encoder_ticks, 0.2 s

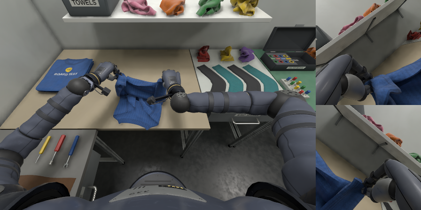R joints 69 33 -94 118 -9 -77 92, 574 -35 170, 61 9 -78, 77 11 62, 0, tips 15 39 125, 21 52 126, 6 54 127, -13 47 122, -27 49 109. L joints 28 49 -33 107 33 -29 24, 628 206 168, 57 -25 -78, -72 32 -62, 1, tips 14 -35 124, 22 -50 126, 2 -50 127, -13 -47 122, -28 -49 109. Torso joints 696. Base. Head 0 54. Camera 123 0 597, 58 0 -81, 0 -100 0
2834,2420,980,3386,1947,1169,3094,0,15,39,125,21,52,126,6,54,127,-13,47,122,-27,49,109,2364,2603,1674,3271,2419,1721,2317,1,14,-35,124,22,-50,126,2,-50,127,-13,-47,122,-28,-49,109,696,0,0,2048,2047,2667

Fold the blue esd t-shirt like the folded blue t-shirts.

2842,2420,984,3340,1946,1216,3098,0,20,76,106,19,28,115,5,40,120,-13,47,122,-27,50,109,2408,2575,1646,3214,2436,1742,2291,0,20,-71,107,19,-29,116,5,-37,120,-13,-47,122,-28,-50,109,696,0,0,2048,2047,2667
